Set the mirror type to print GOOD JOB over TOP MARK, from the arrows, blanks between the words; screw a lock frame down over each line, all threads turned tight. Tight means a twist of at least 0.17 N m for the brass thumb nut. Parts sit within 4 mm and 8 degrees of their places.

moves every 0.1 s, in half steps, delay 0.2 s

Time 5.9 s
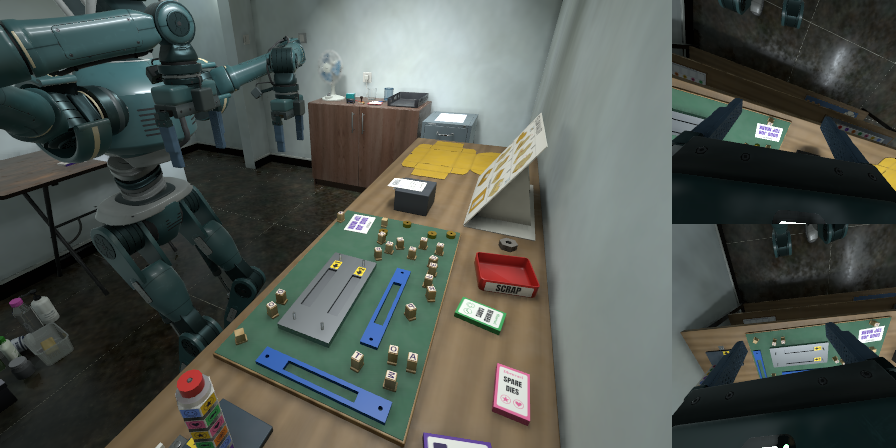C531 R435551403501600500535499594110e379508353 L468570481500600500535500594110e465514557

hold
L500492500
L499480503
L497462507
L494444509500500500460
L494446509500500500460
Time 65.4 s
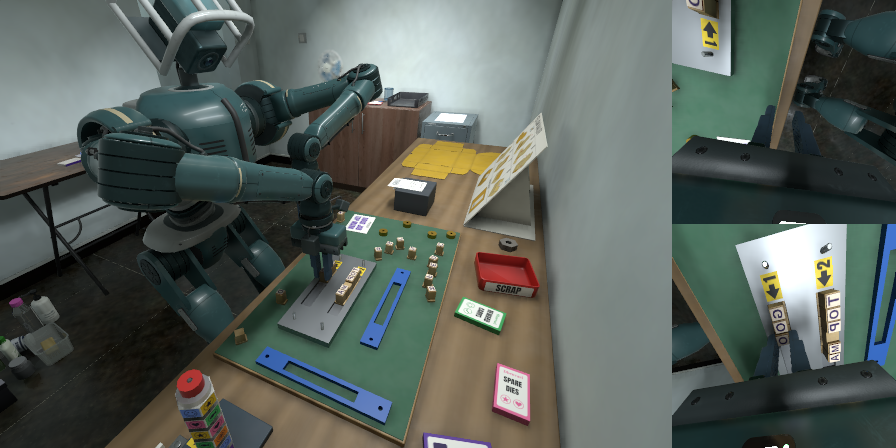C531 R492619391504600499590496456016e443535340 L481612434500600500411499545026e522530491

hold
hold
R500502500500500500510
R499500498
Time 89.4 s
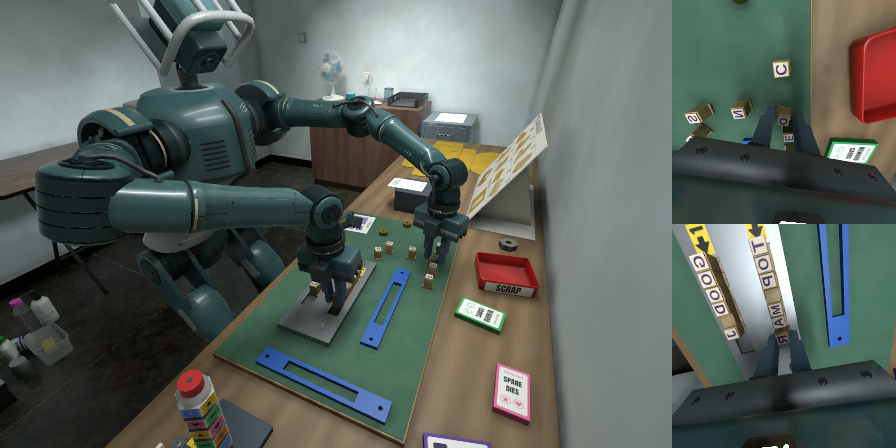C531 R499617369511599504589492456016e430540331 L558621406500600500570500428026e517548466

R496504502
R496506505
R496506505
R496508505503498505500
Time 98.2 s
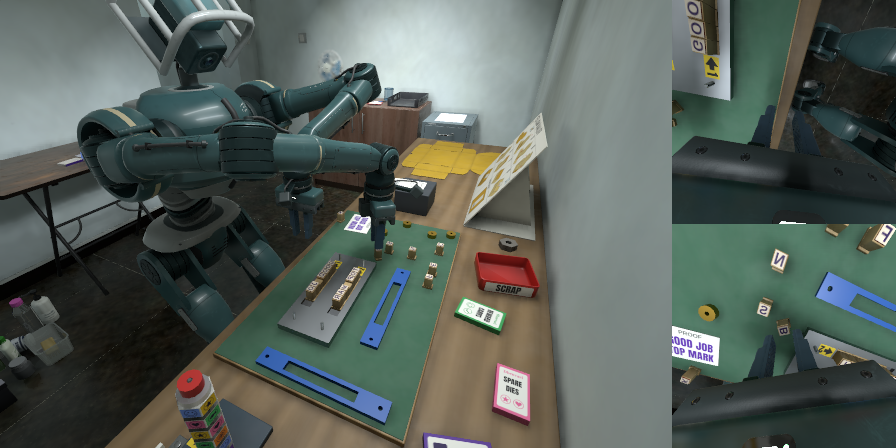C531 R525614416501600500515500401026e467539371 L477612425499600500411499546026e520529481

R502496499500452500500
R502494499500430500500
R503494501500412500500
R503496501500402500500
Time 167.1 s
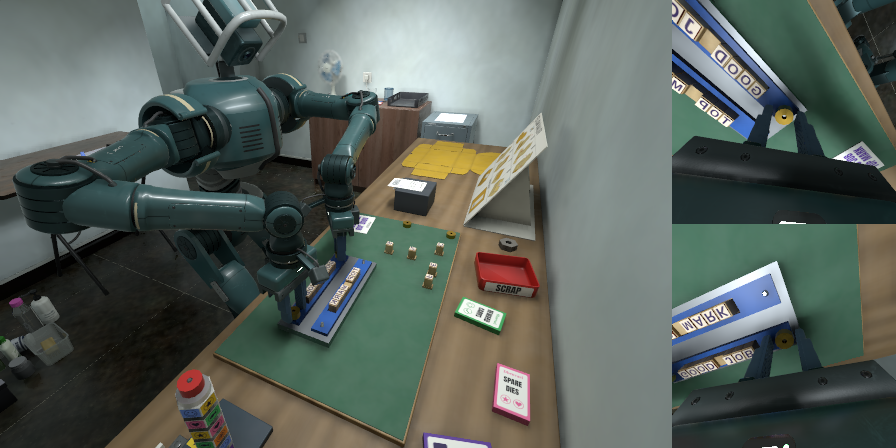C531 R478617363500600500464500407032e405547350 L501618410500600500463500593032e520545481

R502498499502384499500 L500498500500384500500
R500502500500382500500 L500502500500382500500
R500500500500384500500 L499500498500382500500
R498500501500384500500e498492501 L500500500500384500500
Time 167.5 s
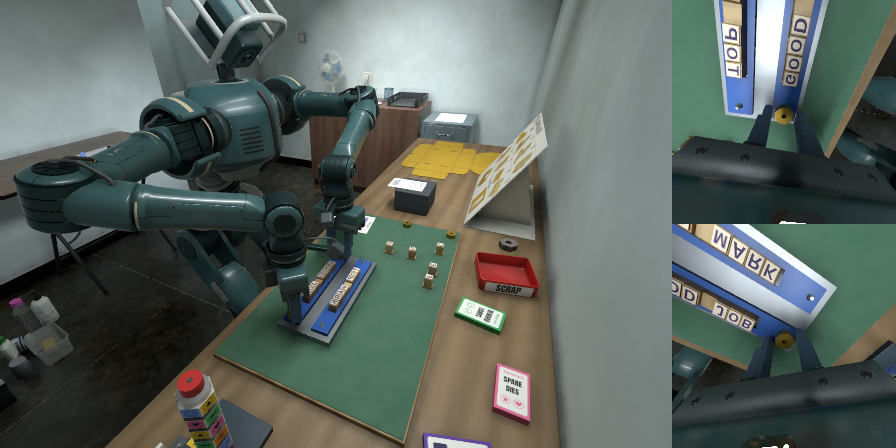C531 R478617363501600500550499413032e405547351 L501617410500600500405500530032e519542480

R500500500500382500500 L500500500500384500500
R502500499500382500500 L500500500500384500500
R500500500501384502500 L500498500500384500500
R500500500500384500500 L500500500500382500500
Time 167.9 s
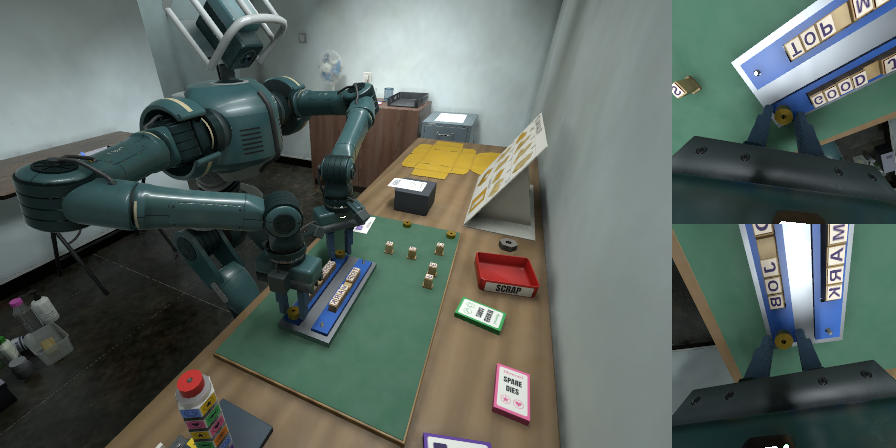C531 R478617363501600499599499484032e405546351 L501617410500600501416500445032e518540480

R500500500502382499500 L500500500500382500500
R500500500500384500500e503494501 L500500500500384500500
R500500500500384500500 L500500500500384500500
R500498500500386500500 L500500500500386500500
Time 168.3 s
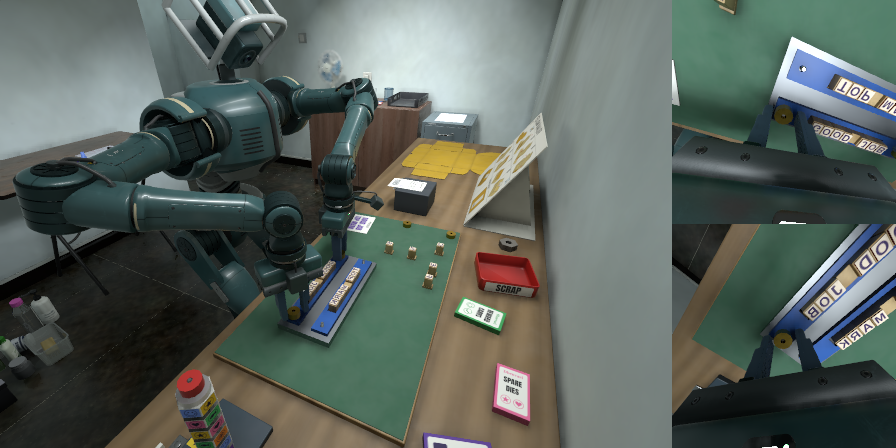C531 R478617363501600500575500566032e405546351 L501617410500600501490501400032e517537479

R499500498500400500500 L500500500500400500500
R500500500500418500468 L500500500500418500468
R500500500500452500500 L500500500500452500500
R500500500500484500500 L500498500500484500500
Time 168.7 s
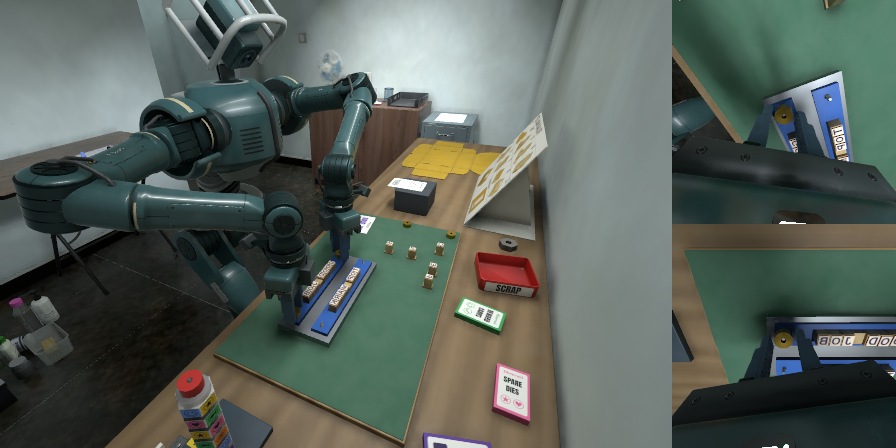C531 R478617363501600500509500600029e405547351 L501617410500600500561500421032e515534478

hold
hold
hold
hold
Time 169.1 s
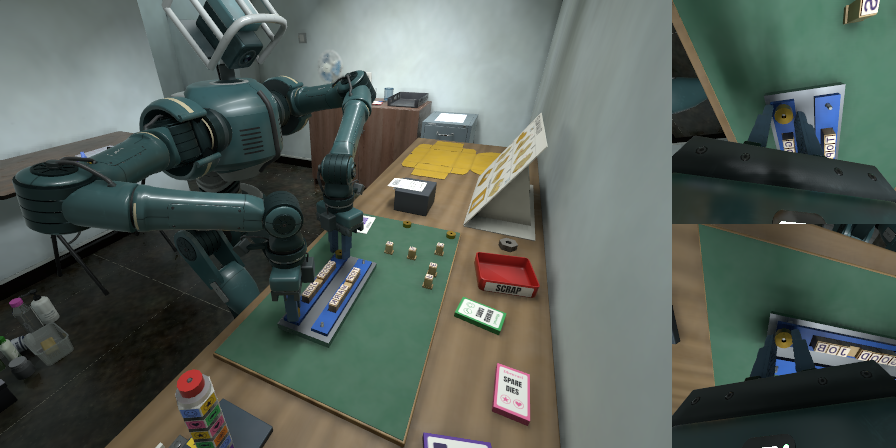C531 R478617363501600500501500600022e405547351 L501617410500600500567500426024e515533478

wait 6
L500502500
hold
hold
R500500500500532500500 L500504500500532500500
R500500500500568500500e503494501 L500504500500568500500
R500500500500594500500 L500504500500594500500
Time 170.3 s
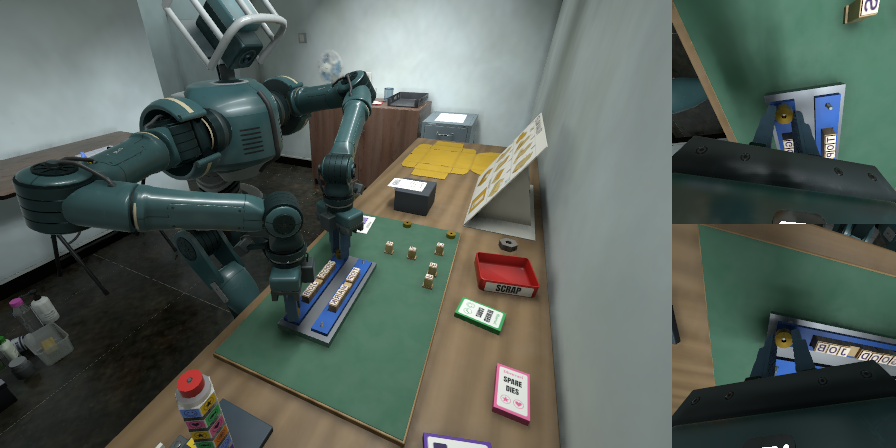C531 R478617363501600500511500599022e405547351 L501617410500600500559500419024e516534478

R501500502500608500500 L500504500500610500500
R501500502500616500500 L500504500500616500500
R501500502500616500500 L500502500500618500500
R501500502500616500500e500498500 L500502500500618500500
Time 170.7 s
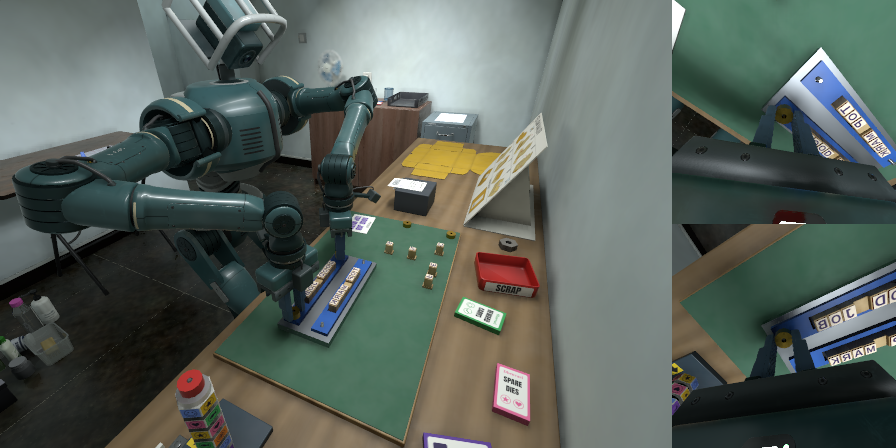C531 R478617362501600500578499562022e405547351 L501617410500600500486500401024e517537479

R501500502500616500500 L500502500500618500500
R501500502500616500500 L500502500500616500500
R501500502500618500500e503494501 L500502500500616500500
R501500502500618500500 L500502500500618500500
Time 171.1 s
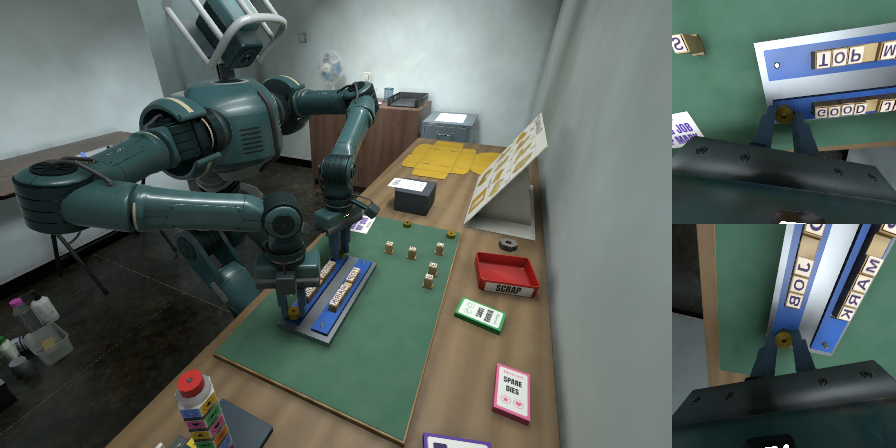C531 R478617362501600500598499479022e405547351 L501617410500600500414500449024e519541480

R501500502500616500500 L500502500500618500500
R503500501500616500500 L500502500500616500500
R503500501500618500500 L500502500500618500500e501502502
R503500501500616500500 L499502498500616500500
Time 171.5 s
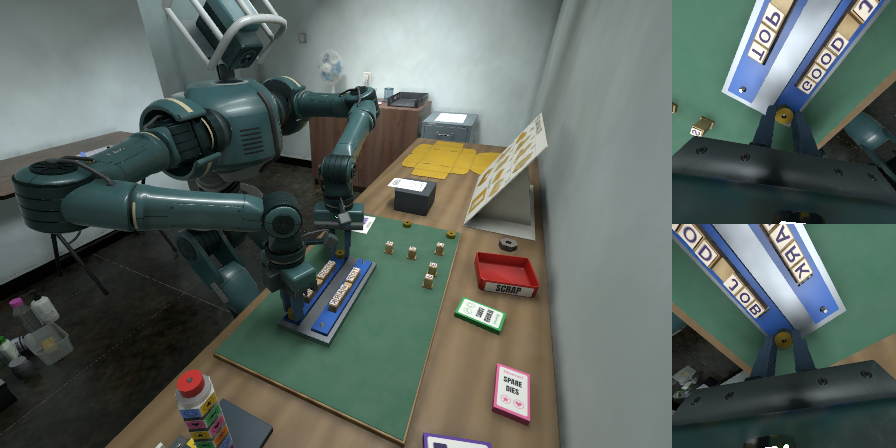C531 R478617362501600500545499411022e405546351 L501617410500600500406500534024e520544481

R503498501500616500500 L499502498500616500500
R503498501500618500500e500496500 L500502500500616500500
R503498501500618500500 L500502500500618500500
R503498501500616500500 L500502500500616500500
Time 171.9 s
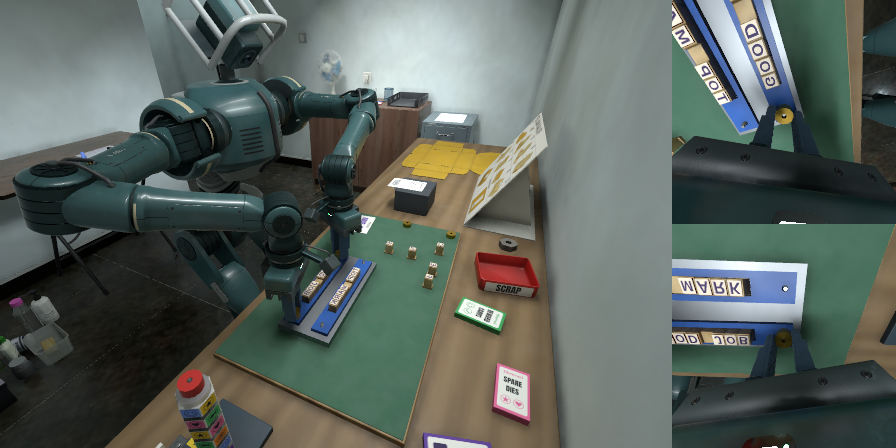C531 R478617363500600500459500409022e405546351 L501617410500600500467500594024e520545481

R503498501500616500500 L500502500500616500500
R502498499500616500500e503494501 L500502500500616500500
R502498499500618500500 L500502500500616500500
R502498499500618500500 L500502500500616500500
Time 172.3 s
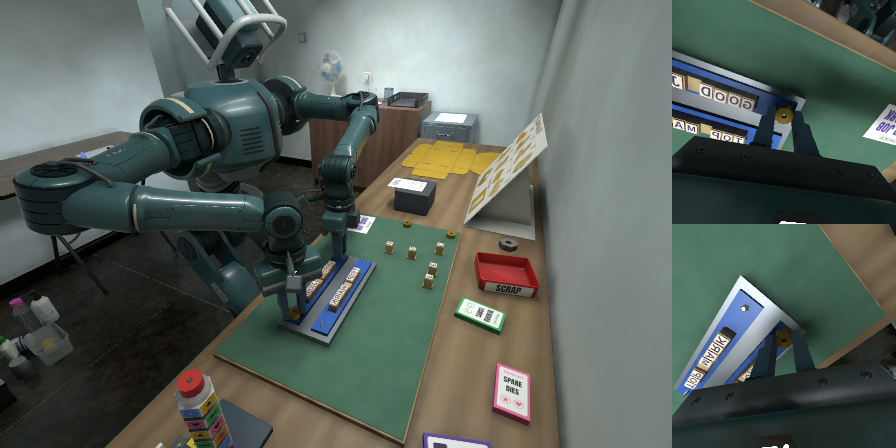C531 R478617363501600500403501474022e405546351 L501617410500600500552500585024e520547481

R502498499500614500500 L500502500500614500500
R502498499498600501500 L500502500500602500500
R502498499498582501500 L500502500500582500500
R500498500500548500500 L500502500500548500500
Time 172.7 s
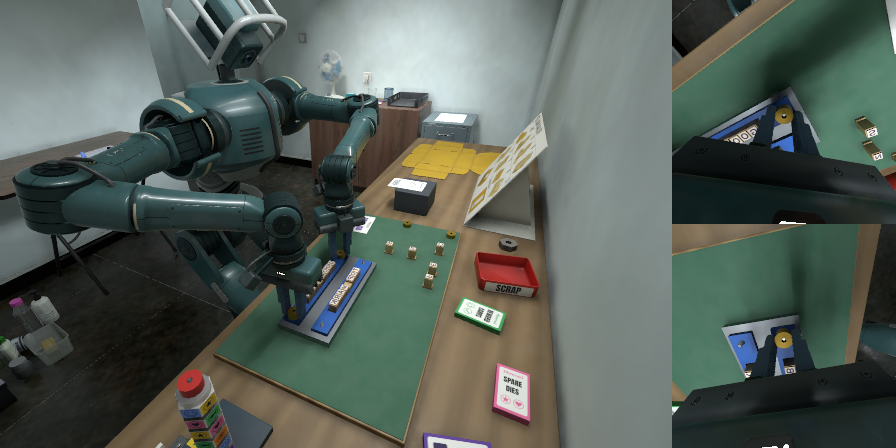C531 R478617363501600500416501555022e405547351 L501617410500600500598500518024e521548481

R500498500500518500500
hold
hold
R500498500500466500510e503492501 L500502500500468500510
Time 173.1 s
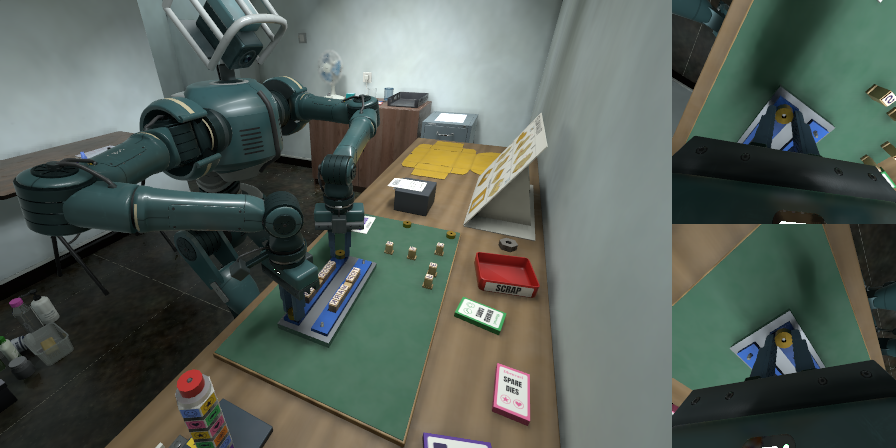C531 R478617363501600500430501572022e405547351 L501617410500600500600500497024e521549481

R500498500500430500500 L500502500500434500508
R500500500500406500500 L500500500500412500500
R500502500500392500500 L500500500500398500500
R500500500500384500500 L500500500500392500500
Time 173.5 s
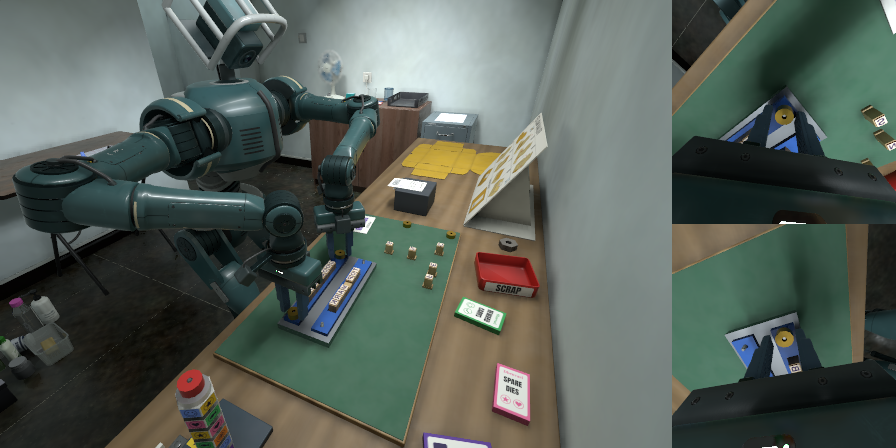C531 R478617363501600500406501534032e405546351 L501618410500600500593500538032e520548481

R500500500500384500500e500494500 L500500500500392500500e498488501
R498500501500384500500 L500500500500392500500
R500500500500382500500 L502498499500392500500
R499502498500382500500 L500498500498392501500
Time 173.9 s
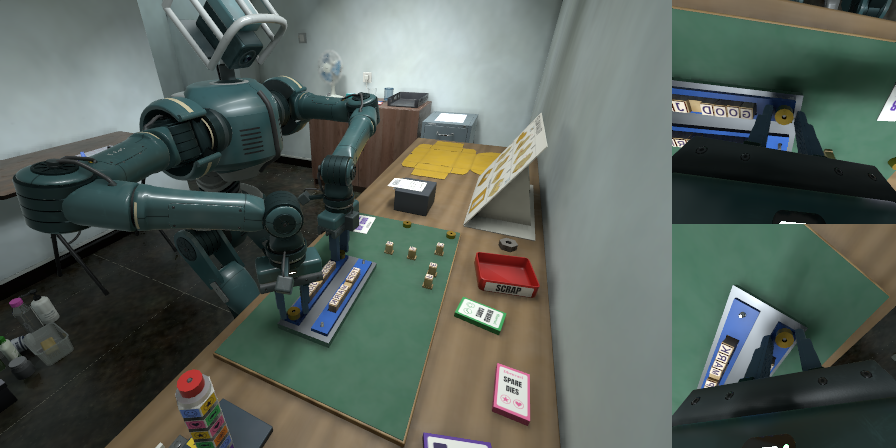C531 R478617363501600500414501449032e405546351 L501618410500600500535500594032e520546481

R500500500500384500500 L500500500498392501500
R500500500500384500500e500498500 L500500500500392500500
R500500500500384500500 L500500500500390500500
R500500500500386500500 L500500500500392500500
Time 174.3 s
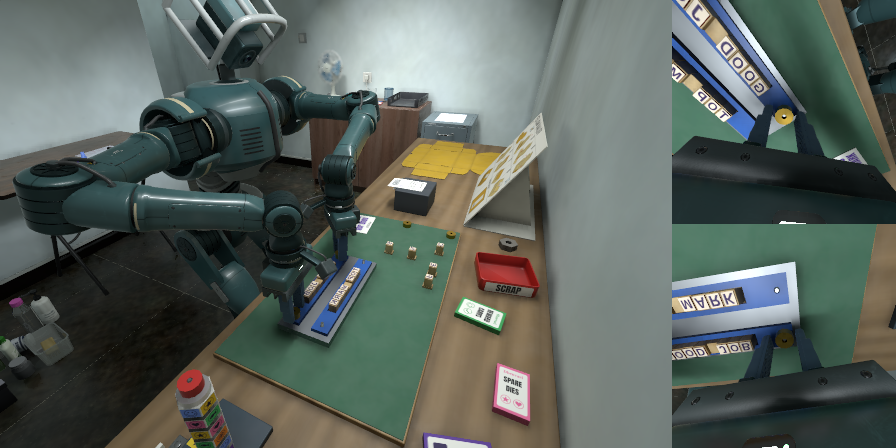C531 R478617363501600500486500401032e405547351 L501617410500600500455500589032e520545481

R500500500500384500500e503496501 L500500500500392500500
R500500500500384500500 L500500500500392500500
R500500500500384500500 L500500500500392500500
R500500500500382500500 L500500500500392500500e495486494
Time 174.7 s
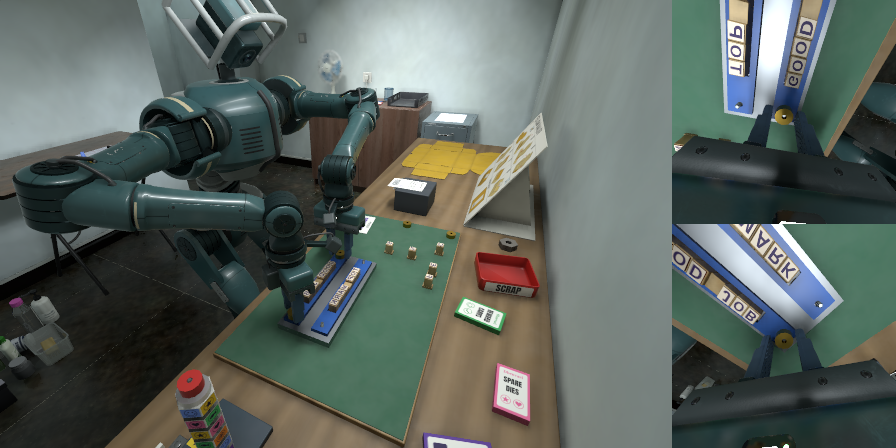C531 R478617363501600500567499426032e405546351 L501618410500600500404500527032e520543480

R500500500500382500500 L500500500500390500500
R500500500501384502500 L500500500500390500500
R500500500501384502500 L500500500500392500500
R500500500500384500500e498492501 L500500500500392500500
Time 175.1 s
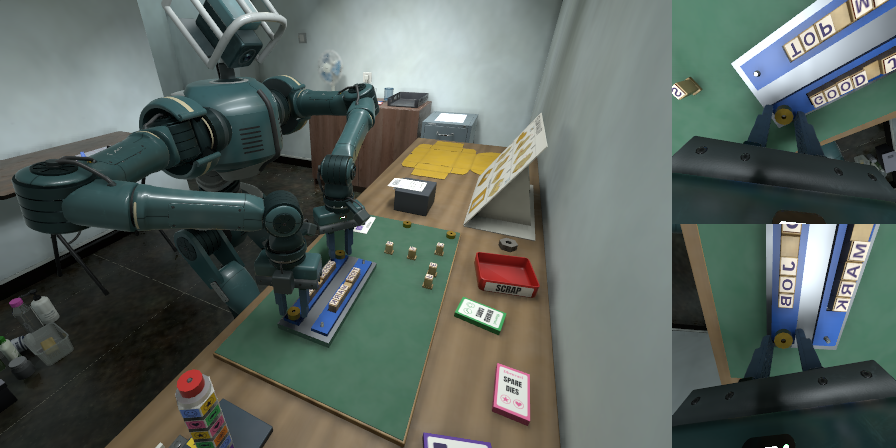C531 R478617363501600500600500506032e405547351 L501618410500600501415500447032e519541480

R500500500500384500500 L500500500500394500500
R500498500500382500500 L500500500500406500500e494484497
R500500500500386500500 L500502500500422500468
R500502500500398500500 L500502500500454500500
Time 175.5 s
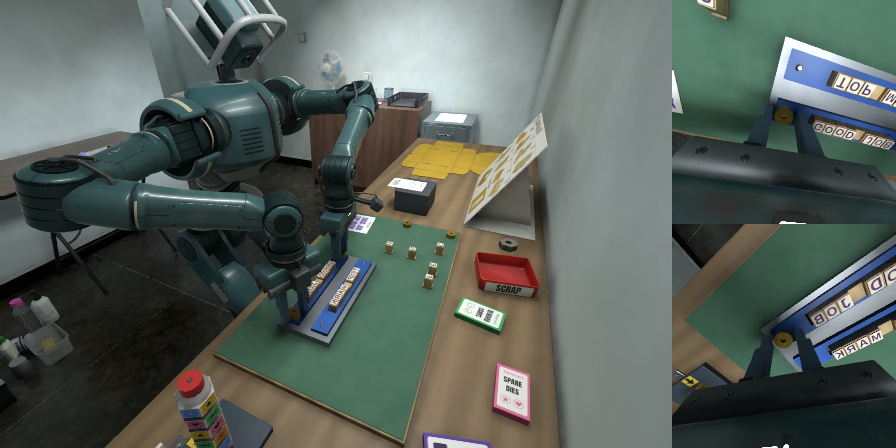C531 R478617363501600500558500581032e405546351 L501618410500600500477500403032e517538479

R500504500500416500468
R500502500500452500500
hold
hold
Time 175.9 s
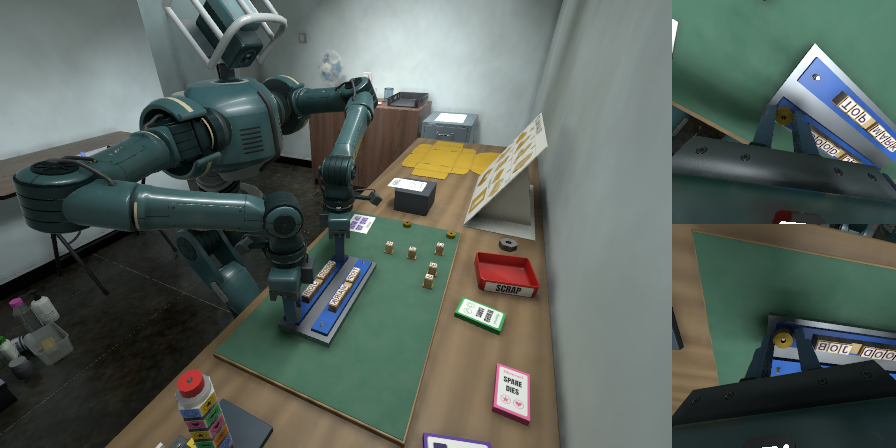C531 R478618363501600499502501600023e405546351 L501618410500600501497501400023e517537479

hold
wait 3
R500500500500534500500
R500500500500570500500 L500500500500506500500
R501500502500594500500 L500500500500530500500
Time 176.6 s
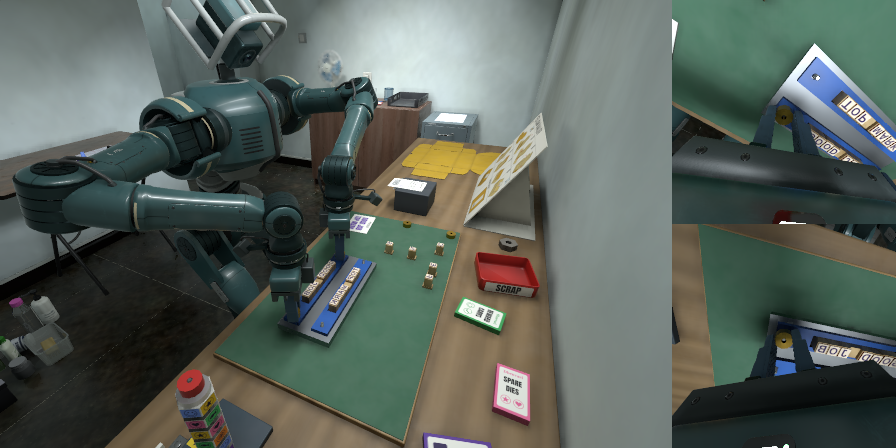C531 R478618363501600499504500600022e405546351 L501618410500600501497501400023e517537479

R501500502500608500500e500496500 L500500500500560500500
R501500502500616500500 L500500500500586500500
R501500502500616500500 L500500500500602500500
R501500502500616500500 L500500500500608500500
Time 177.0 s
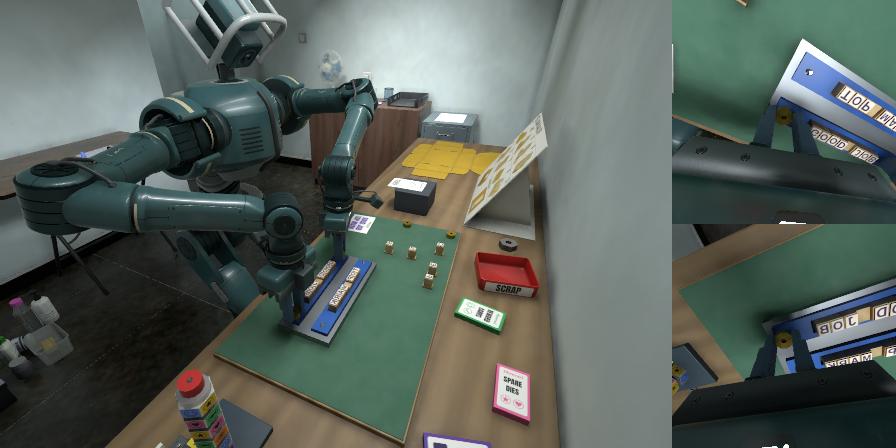C531 R478618362501600500571500571022e405546351 L501618410500600501466501406023e518539479

R501500502500616500500e503496501 L500500500500608500500
R501500502500618500500 L500500500500610500500
R501500502500616500500 L500500500500610500500
R501500502500616500500 L500500500500610500500
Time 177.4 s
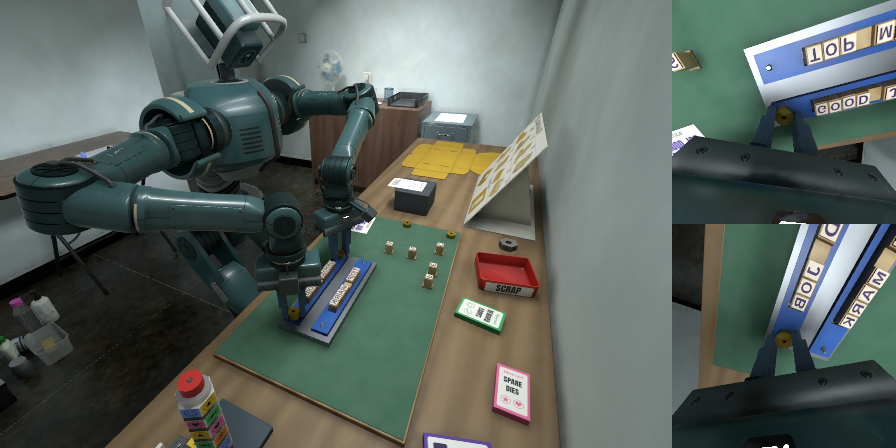C531 R478618362500600500599499489022e405546351 L501618410500600500408500461023e519542480

R501500502500618500500e500498500 L500500500500610500500
R503500501500618500500 L500500500500610500500
R503500501500616500500 L500500500500610500500
R503500501500616500500 L500500500500608500500
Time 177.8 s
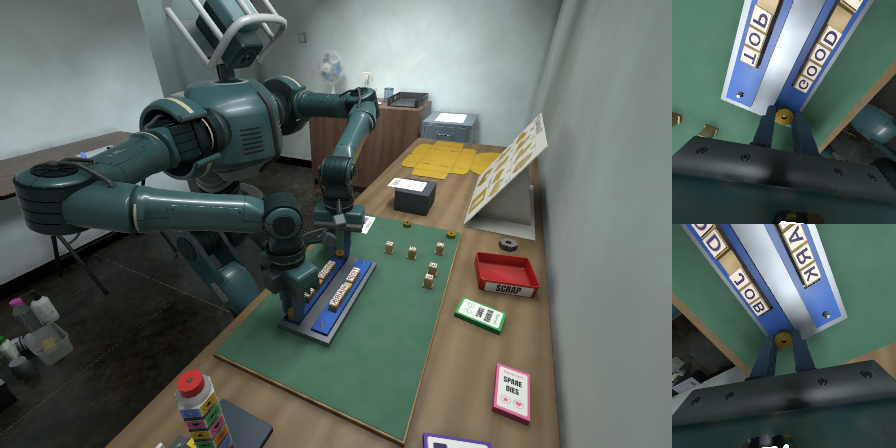C531 R478618362501600500554500416022e405547351 L501618410500600500409500542023e520544481

R503500501500616500500e503494501 L500500500500608500500
R503498501498616501500 L500500500500610500500
R503498501498616501500 L500500500500610500500
R503498501500618500500 L500500500500610500500
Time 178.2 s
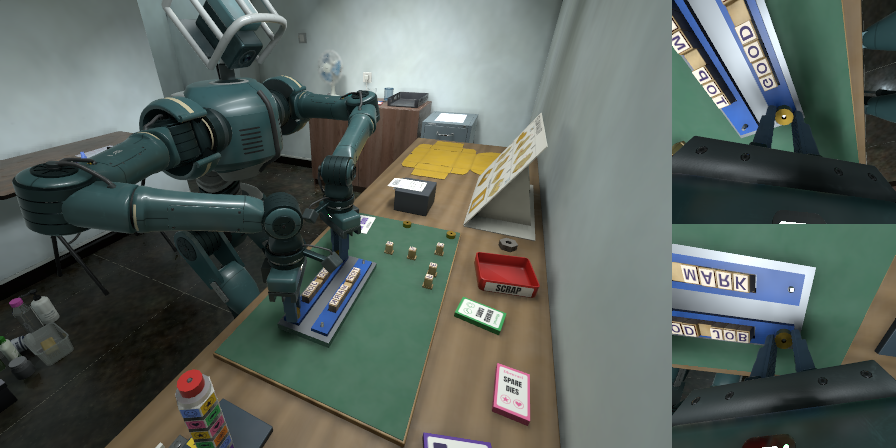C531 R478618363501600500470500405022e405546351 L501618410500600500470500595023e520546481

R503498501500618500500 L500500500500610500500
R502498499498616501500e503496501 L500500500500608500500e501496502
R502498499498616501500 L500500500500610500500
R502498499498616501500 L500500500500610500500
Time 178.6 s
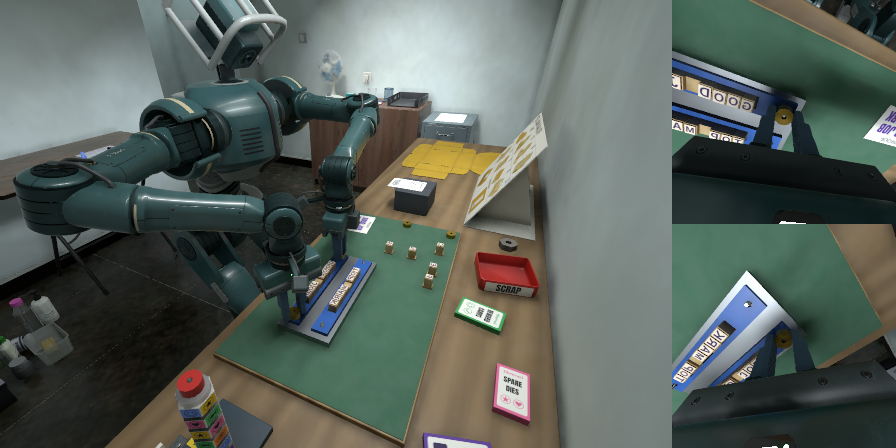C531 R478618363501600500407501464022e405547351 L501618410500600500551500586023e520547481

R502498499498614501500 L500500500500606500500
R502498499500602500500e503494501 L500498500500594500500
R502498499500584500500 L500498500500578500500
R500498500500548500500 L500498500500546500500
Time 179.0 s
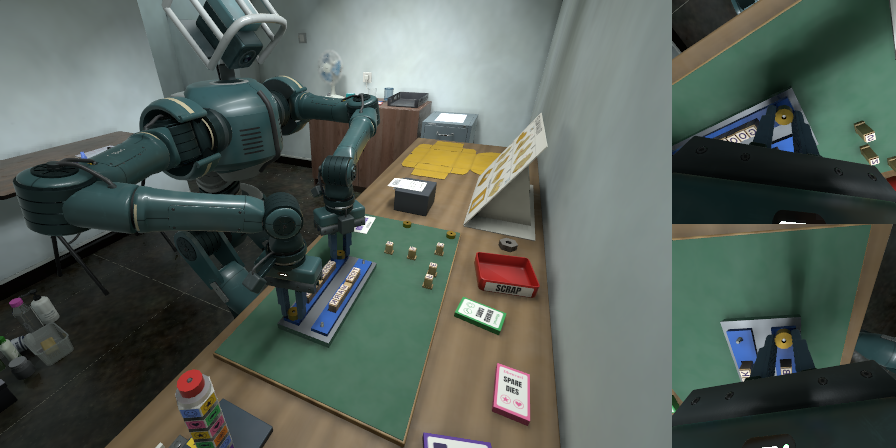C531 R478618363501600500412500547022e405547351 L501618410500600500597500523023e521548481

R500498500500516500500
hold
hold
hold
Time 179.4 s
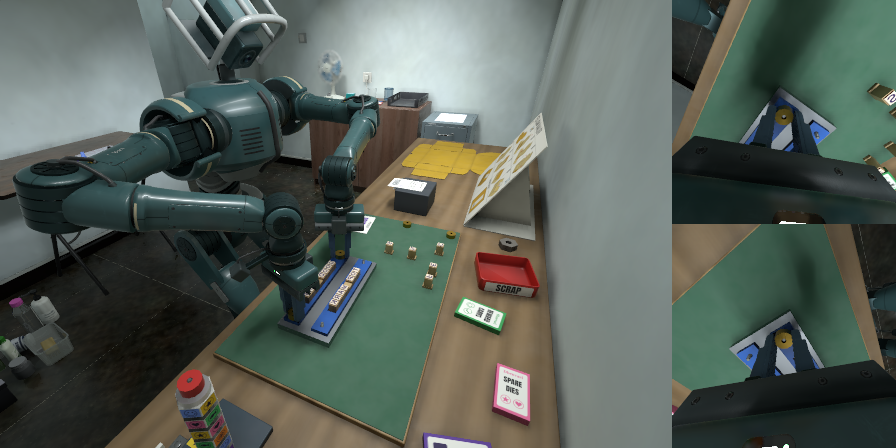C531 R478618363501600500430500571022e405546351 L501618410499600500600501495023e521549481

hold
hold
L500496500
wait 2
R500498500500468500510 L500496500500468500510
R500498500500436500500 L500496500500432500509
R500498500500414500500 L500498500500406500500
R500502500500398500500 L498502501500392500500
